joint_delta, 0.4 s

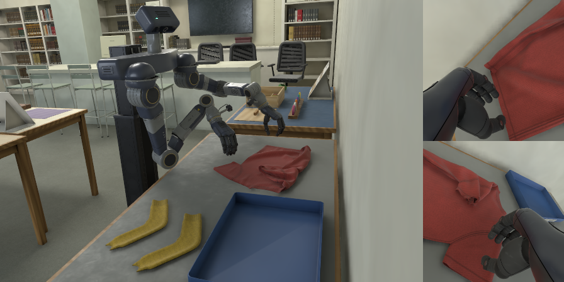R joints -70 19 16 110 -55 -115 61, 365 -24 85, 9 -5 -100, 80 -59 10, 30, tips 15 25 124, 21 69 125, 4 70 125, -12 70 122, -28 72 109. L joints 68 70 -91 105 52 -62 32, 510 255 87, 0 0 -100, -99 15 0, 31, tips 15 -24 124, 21 -70 125, 4 -69 125, -12 -69 122, -27 -72 109. Torso joints 547. Base. Camera 766 -1325 599, -33 89 -32, 94 33 -5

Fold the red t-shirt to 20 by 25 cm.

R335537701491465501507500t500500500i500500500m500500500r500500500l500501500 L560483462554485510486499t500501500i500499500m500500500r499500500l500500500 B500500500
